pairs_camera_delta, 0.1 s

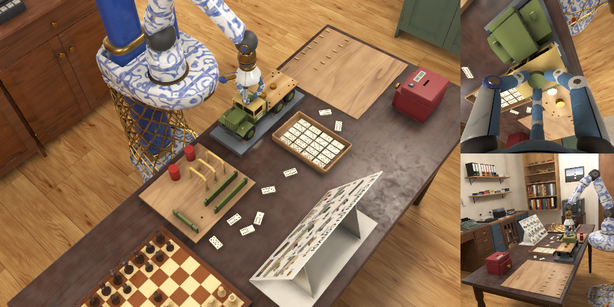R 67 -204 1694, 6 59 80, 23 -79 57, 28, tips 0 -23 146, 19 11 147, -18 11 147. Base. Camera 1398, -6 -59 -80

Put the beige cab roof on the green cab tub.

position x=+0 y=+0 z=+0 grip=+8 thumb thumb_x=+0 thumb_y=-4 thumb_z=+0 index index_x=+4 index_y=+2 index_z=+0 middle middle_x=-4 middle_y=+3 middle_z=+0 | base forward=+0 left=+0 turn_left=+0.0
